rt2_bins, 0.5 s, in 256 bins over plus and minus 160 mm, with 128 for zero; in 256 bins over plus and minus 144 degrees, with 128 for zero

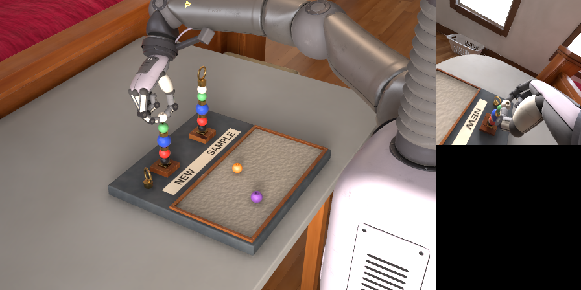R 537 -200 128, -37 7 -93, 17 99 0, 6, tips 14 25 91, 15 50 92, 6 37 54, -8 35 49. Base. Camera -45 527 713, 44 -70 -57, -84 -54 1

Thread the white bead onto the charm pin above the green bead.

0 128 128 127 128 128 128 243 127 127 129 127 130 129 128 128 128 128 128 128 128 128 128
